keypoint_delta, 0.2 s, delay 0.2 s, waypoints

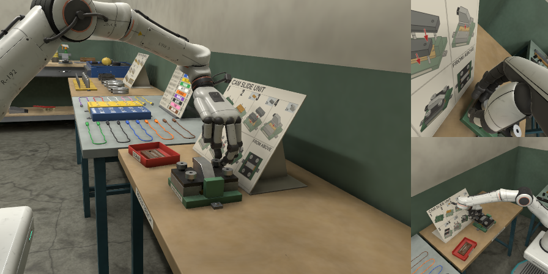R 60 309 952, 0 100 0, 53 0 -85, 24, tips 24 47 176, 33 89 178, 10 94 179, -14 57 93, -31 55 84. Base. Camera 389, 1 26 97, 100 -4 0

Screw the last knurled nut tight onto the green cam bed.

R479500483502500498497501505t498497500i500498500m499495499r500500499l501500499
